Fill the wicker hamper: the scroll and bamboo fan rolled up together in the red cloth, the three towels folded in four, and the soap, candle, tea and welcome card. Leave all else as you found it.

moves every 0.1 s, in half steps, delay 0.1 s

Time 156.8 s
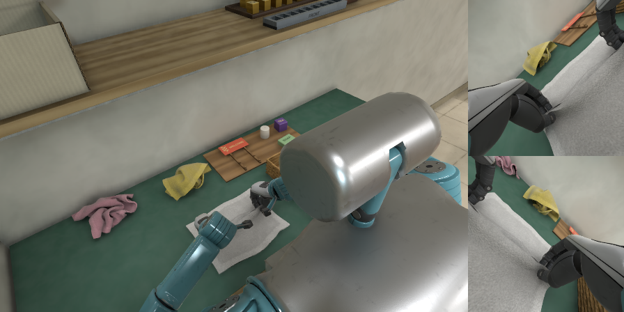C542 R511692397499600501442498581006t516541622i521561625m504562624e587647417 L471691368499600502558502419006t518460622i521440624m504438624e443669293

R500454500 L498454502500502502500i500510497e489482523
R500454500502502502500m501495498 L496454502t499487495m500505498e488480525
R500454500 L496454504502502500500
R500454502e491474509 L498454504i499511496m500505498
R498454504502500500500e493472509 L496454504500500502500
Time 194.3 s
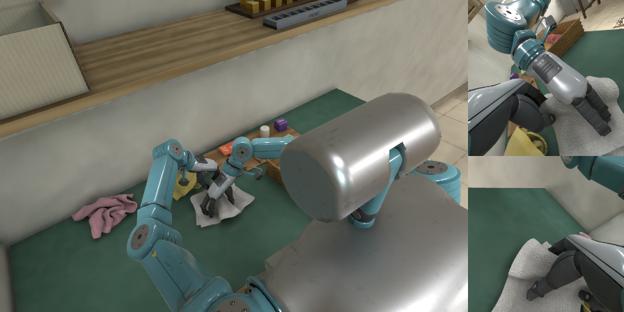C542 R478695400499600499418499443074t515504627i521591627m504596626e567645413 L468683415501600501417501443005t516461623i521440625m504442624e448642333

hold
Rt500507500i500496500m500498500
Rt500507500m500497500
Ri500496500
Rt501507500i500496500m500497500
Rm500497500
Ri500496500
Rt501507499m500497500
hold
Ri500496499m500497500
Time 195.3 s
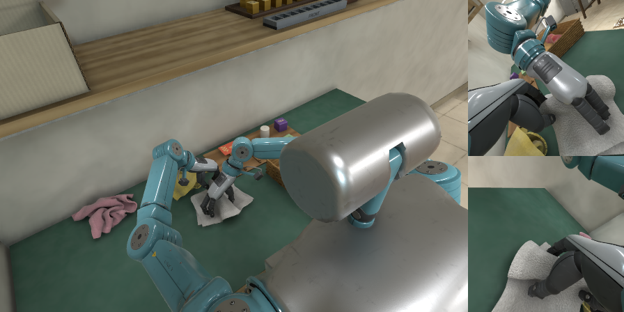C542 R478695400499600499418499443064t515511626i521587627m504592625e567645413 L468683415501600501417501443005t516461623i521440625m504442624e448642333

Rt500507499i500494499m500495500
Rt500508499i500493499m500494500
Rt500510498i500492499m500492499
Rt500512498i500490499m500490499
Rt501513498i500489499m500489499
Rt501512498i500489499m500490500
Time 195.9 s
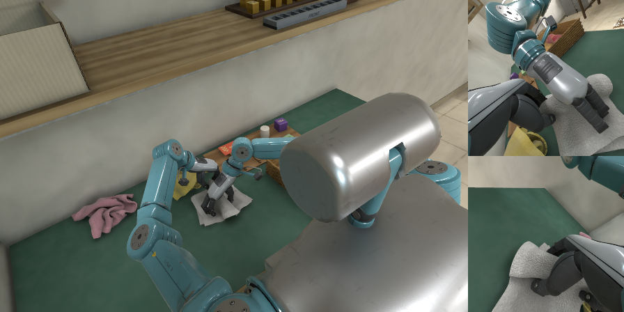C542 R478695400499600499418499443047t515519624i521579625m504584625e567645413 L468683415501600501418501443005t516461623i521440625m504442624e448642333

Rt501511498i500490499m500491500
Rt500509498i500491498m500492499
Rt500508498i500491498m500492499
Rt500507498i500492498m500493499
hold
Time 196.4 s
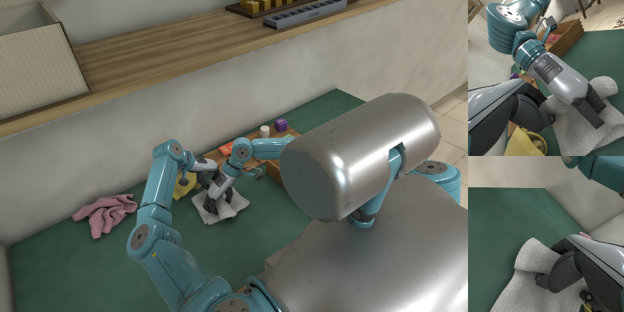C542 R478695400499600499418499443019t516534622i521565623m504570624e567645413 L468683415501600501418501443005t516461623i521440625m504442624e448641333

Rt500505500i500495500m500496500
Rt500505500m500496500
Rt500506499i500495500m500496500
Rt500507498i500493498m500495499
Rt500508498m500494499
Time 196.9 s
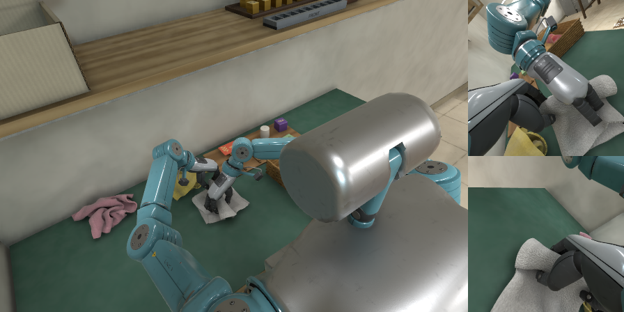C542 R478695400499600499418499443012t516536622i521561624m504565624e567645413 L468683415501600501417501443005t516461623i521440625m504442624e448641333

Ri500493498
hold
Rt500508497m500496499
Rt500509497i499493498
Rm500496499
hold
Ri500493498
hold
Rm500496499
hold
Ri500492498
Rt501512496i500491497m500496498 Li499513496
R500498500t501513495i499490497m500495498 Lt501486495m501503499
R502494500t501514495 L500498502
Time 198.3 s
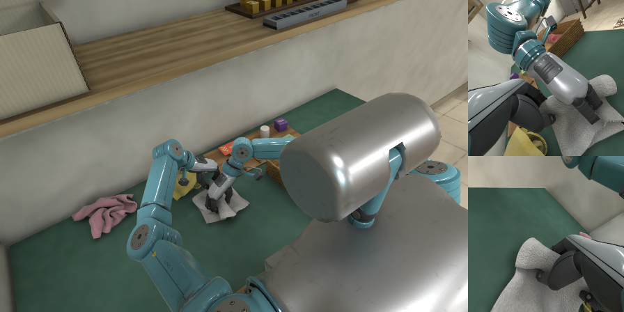C542 R478695400499600499418499443009t516536623i521559624m504561624e567645413 L468683415501600501417501443005t516461623i521440625m504442624e448642333

R502484500 L500494500
R502476498i500490497 L500492500m500504499
R502470496t501514495m501496499 L500490500t501485494i499513495
R502464496502500498500 L500486500
R502462498i499490496 L500484500i499514495
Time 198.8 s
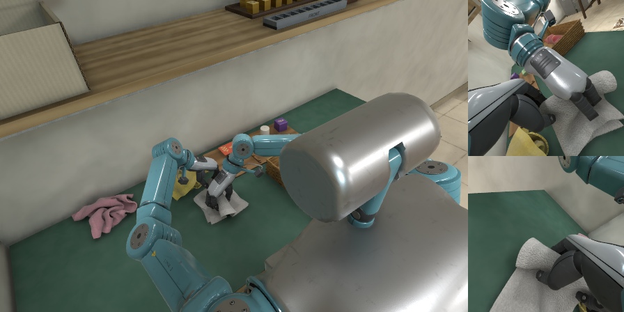C542 R479690399500600499418499443007t516537623i521558625m504559624e568642414 L468681415501600501417501444005t516462623i521440625m504443624e448640333

R502464498t501515495m500496498 L500482500
R500464498i499489496 L500480500
R502462498 L500478500
R502462498m500495499 L500476500
R502464500 L500474500
